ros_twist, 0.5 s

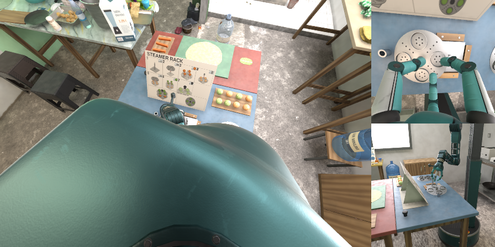R 270 259 109, 28 1 -96, -9 -99 -3, 37, tips 0 -27 153, 23 13 152, -23 13 153. Base. Head 37 70. Camera 72 32 793, 28 21 -94, 61 -80 0

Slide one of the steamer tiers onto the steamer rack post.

twist: {linear: {x: -0.036, y: 0.063, z: -0.075}, angular: {x: -0.23, y: 0.35, z: -0.03}}
gripper: {position: 0.037}
thumb: {thumb_x: 0.000, thumb_y: 0.000, thumb_z: 0.000}
index: {index_x: 0.000, index_y: 0.000, index_z: 0.000}
middle: {middle_x: 0.000, middle_y: 0.000, middle_z: 0.000}
cmd_vel: {linear: {x: 0.000, y: 0.000}, angular: {z: 0.000}}
head: {pan: 0.00, tilt: 0.00}
